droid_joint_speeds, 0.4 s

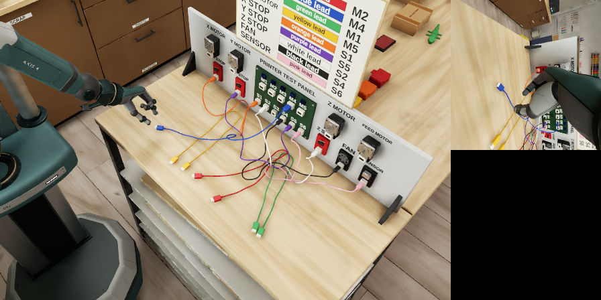R joints -77 6 139 -14 -48, 177 442 96, 51 22 -83, -40 92 0, 15, tips 15 25 125, 15 68 126, 7 43 74. Torso joints 610. Base. Camera 961 24 1009, -45 42 -78, 69 72 -1

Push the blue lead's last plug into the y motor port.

[-0.03, 0.11, -0.04, -0.07, 0.01, 0.84, 0.000, 0.000, 0.000, 0.000, 0.000, 0.000, 0.000, 0.000, 0.000, 0.000, 0.000, 0.000, 0.000]
